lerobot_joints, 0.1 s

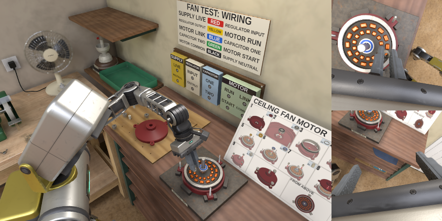R joints 102 114 -49 144 -52 69 -26, 269 -259 263, 66 46 -59, 74 -52 42, 110. L joints 100 34 -85 101 -83 77 7, 464 48 127, 18 -32 -93, -88 -48 0, 12. Torso joints 358. Base. Camera 267 -515 831, 15 78 -60, 97 -24 -7
{"right_j1.pos": 102.1, "right_j2.pos": 113.6, "right_j3.pos": -49.3, "right_j4.pos": 143.7, "right_j5.pos": -52.0, "right_j6.pos": 68.6, "right_j7.pos": -25.8, "right_grip.pos": 100, "left_j1.pos": 99.6, "left_j2.pos": 34.0, "left_j3.pos": -85.3, "left_j4.pos": 101.3, "left_j5.pos": -82.8, "left_j6.pos": 76.8, "left_j7.pos": 7.4, "left_grip.pos": 11, "t1.pos": 357.7, "forward.pos": 0.0, "left.pos": 0.0, "turn_left.pos": 0.0}

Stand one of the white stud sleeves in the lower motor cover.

{"right_j1.pos": 102.2, "right_j2.pos": 113.7, "right_j3.pos": -49.4, "right_j4.pos": 143.7, "right_j5.pos": -51.9, "right_j6.pos": 68.6, "right_j7.pos": -25.9, "right_grip.pos": 100, "left_j1.pos": 98.6, "left_j2.pos": 25.3, "left_j3.pos": -84.6, "left_j4.pos": 91.3, "left_j5.pos": -82.1, "left_j6.pos": 76.8, "left_j7.pos": -0.6, "left_grip.pos": 8, "t1.pos": 357.7, "forward.pos": 0.0, "left.pos": 0.0, "turn_left.pos": 0.0}
